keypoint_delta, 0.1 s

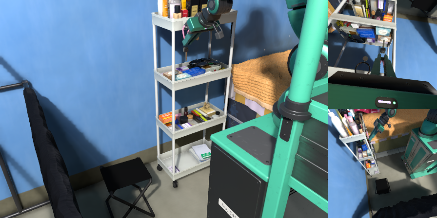R 97 330 1221, -36 67 65, -87 0 -49, 12. Camera 1201, -1 48 88, 100 2 0

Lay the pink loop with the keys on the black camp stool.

R500492500490501494511501506
